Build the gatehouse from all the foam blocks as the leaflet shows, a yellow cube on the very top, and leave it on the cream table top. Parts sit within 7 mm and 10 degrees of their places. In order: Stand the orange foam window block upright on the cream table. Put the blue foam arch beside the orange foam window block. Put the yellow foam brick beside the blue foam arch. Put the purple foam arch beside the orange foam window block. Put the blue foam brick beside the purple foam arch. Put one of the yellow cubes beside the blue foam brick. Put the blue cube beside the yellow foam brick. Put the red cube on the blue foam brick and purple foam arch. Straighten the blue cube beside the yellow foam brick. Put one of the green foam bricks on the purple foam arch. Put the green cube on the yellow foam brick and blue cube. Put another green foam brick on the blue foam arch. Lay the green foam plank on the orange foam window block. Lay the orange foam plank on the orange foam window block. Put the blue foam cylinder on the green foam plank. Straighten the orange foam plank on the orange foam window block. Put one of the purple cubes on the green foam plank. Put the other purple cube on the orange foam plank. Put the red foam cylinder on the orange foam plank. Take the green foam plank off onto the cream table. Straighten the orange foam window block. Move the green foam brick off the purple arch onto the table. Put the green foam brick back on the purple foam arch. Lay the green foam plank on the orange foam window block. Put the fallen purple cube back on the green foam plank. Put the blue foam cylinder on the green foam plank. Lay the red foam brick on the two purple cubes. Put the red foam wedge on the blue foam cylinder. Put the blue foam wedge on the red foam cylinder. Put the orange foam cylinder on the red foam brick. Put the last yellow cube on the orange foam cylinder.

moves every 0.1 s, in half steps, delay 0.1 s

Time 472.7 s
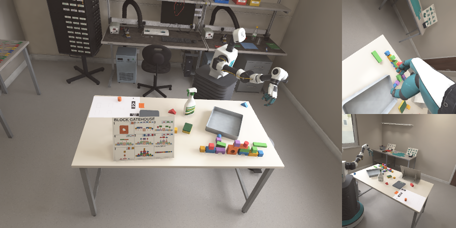C539 R698731587464592515509520402050t515514625i524579626m506579625r490540566l479539559e683722664

hold
R501496504
hold
hold
hold
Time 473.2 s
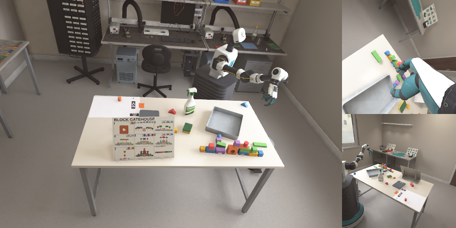C539 R698731587464592515509520402050t515514625i524579626m506579625r490540566l479539559e683722664

hold
hold
R497498502
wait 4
B499499500
B498498499
R498498504 B497496499
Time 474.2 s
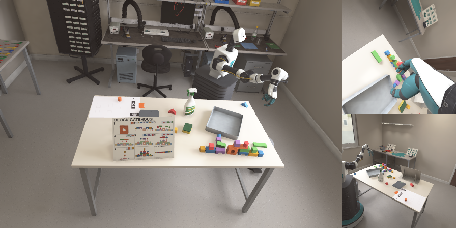C539 R697731587464592515509520402050t515514625i524579626m506579625r490540566l479539559e682722664

B496493499
B494491498
B492490497
B491488497
B490486497
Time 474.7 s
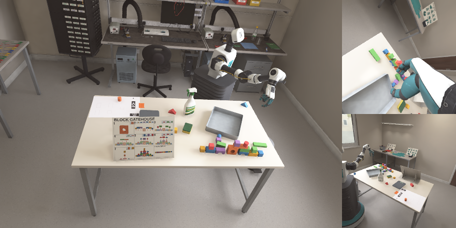C539 R691731586464592516509520402050t515514625i524579626m506579625r490540566l479539559e676722662

B488484496
B487482495
B486480495
B484479495
B483477495
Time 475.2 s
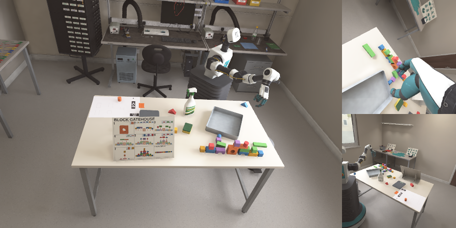C539 R677731583464592516507520402050t515514625i524579626m506579625r490540566l479539559e663722660

B482476494
B481474494
B479472493
B478470493
B477469492
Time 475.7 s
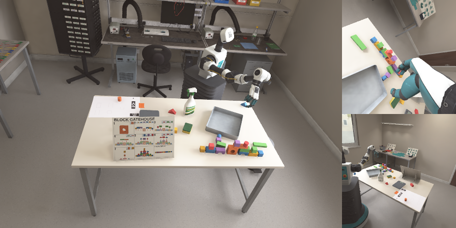C539 R657731579464592517505520402050t515514625i524579626m506579625r490540566l479539559e643722656

B477468492
B475466492
B474465492
B473464491
B473463491
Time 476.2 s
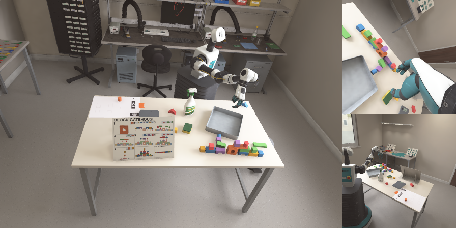C539 R627731575465592518502520402050t515514625i524579626m506579625r490540566l479539559e618722652

B471461491
B471461490
B470460490
B469458490
B468457490
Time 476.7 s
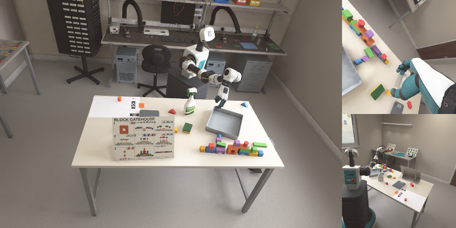C539 R595731571466592519498520402050t515514625i524579626m506579625r490540566l479539559e589722649

B467456489
B467456489
B467455489
B466454489
B466454489
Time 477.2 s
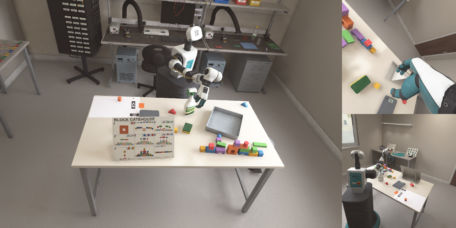C539 R558731568466592521494520402050t515514625i524579626m506579625r490540566l479539559e555722646

B466454489
B465453488
B465453488
B464452488
B465453489
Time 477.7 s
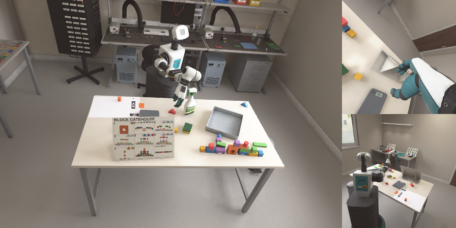C539 R520731566467592522490520402050t515514625i524579626m506579625r490540566l479539559e520722645

B464452489
B464452488
B465452488
B465453489
B465453489
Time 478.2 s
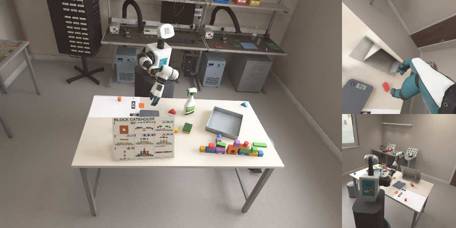C539 R481731567468592523486520403050t515514625i524579626m506579625r490540566l479539559e484722645

B465453489
B465453488
B466455489
B467455489
R504496505 B467455489
